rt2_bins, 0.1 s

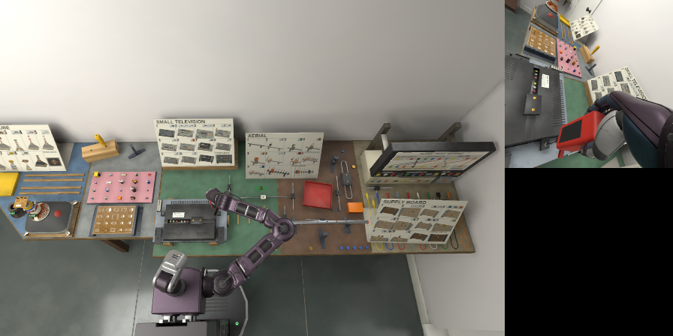R 451 -103 1034, 5 -6 -100, 69 72 -1, 35, tips 1 15 103, 18 60 105, 4 65 105, -12 68 102, -23 59 92. Base. Camera -67 -256 2472, 43 -2 -90, -3 -100 1

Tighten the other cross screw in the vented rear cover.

0 128 128 129 129 128 136 190 128 128 128 128 128 128 128 128 128 128 128 128 128 128 128 128 128 128
